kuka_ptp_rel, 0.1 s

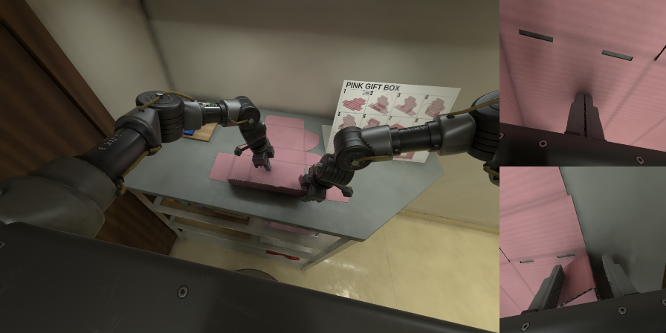R joints 91 20 -122 110 -51 -20 87, 480 -122 43, 20 14 -97, -98 3 -19, 55. L joints 76 10 -99 67 -58 3 56, 576 28 17, 0 -34 -94, 100 0 0, 0. Torso joints 826. Base. Head 11 54. Camera 118 15 652, 57 12 -81, 20 -98 0

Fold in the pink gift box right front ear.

R: PTP_REL {A1 -0.05, A2 -1.19, A3 0.64, A4 -0.03, A5 -0.70, A6 0.18, A7 1.38}
R: GRIP(45.9)
L: GRIP(5.0)
